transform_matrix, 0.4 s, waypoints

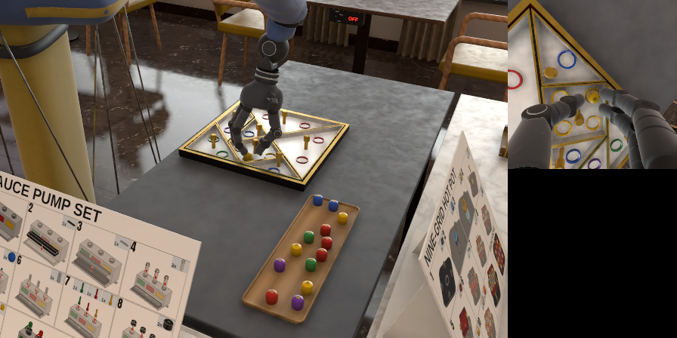R 540 -303 54, -18 -18 -97, -94 -27 22, 24, tips 0 -25 177, 15 21 178, -15 22 178. Base. Camera 590 -1496 737, -3 85 -53, 100 5 2
matrix: 0.299 -0.938 -0.175 0.540 -0.947 -0.269 -0.178 -0.303 0.119 0.219 -0.968 0.054; gripper: 0.024; thumb: 0.000 -0.025 0.177; index: 0.015 0.021 0.178; middle: -0.015 0.022 0.178
base: 0.000 0.000 0.000

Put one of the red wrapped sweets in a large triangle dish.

matrix: 0.126 -0.976 -0.178 0.571 -0.987 -0.105 -0.124 -0.353 0.102 0.192 -0.976 0.097; thumb: 0.000 -0.023 0.177; index: 0.015 0.022 0.178
